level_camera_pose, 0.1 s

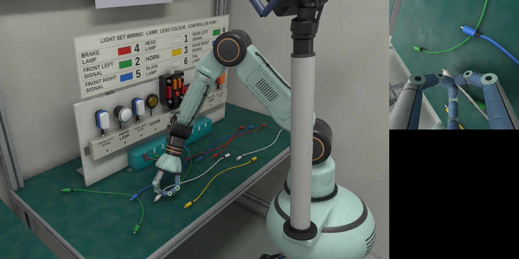R -107 739 958, -27 86 -44, 44 52 73, 2, tips 0 -8 129, 9 3 133, -10 3 132. Base. Camera 774, 1 44 90, 100 -2 0
R473685489473586456544552573002t500500500i500500500m500500500 B500500500

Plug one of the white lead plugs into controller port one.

R471681486471585455543553573000t500502500i489496493m510496493
